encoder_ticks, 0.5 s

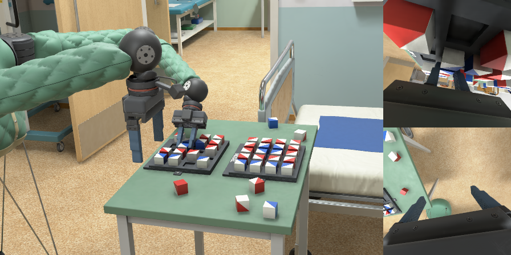R joints 100 52 -88 89 -84 100 -142, 847 -373 270, 0 0 -100, 0 -100 0, 110. L joints 84 58 -97 108 120 -47 123, 731 182 36, 0 -71 -71, 100 0 0, 31. Torso joints 538. Camera 1277 -1334 695, -30 89 -35, 95 30 -5
3191,2640,1045,3065,1093,3183,433,110,3001,2713,941,3279,3410,1510,3446,31,538

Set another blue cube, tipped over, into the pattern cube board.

3191,2640,1045,3065,1093,3183,433,110,3001,2712,941,3279,3410,1510,3446,46,538
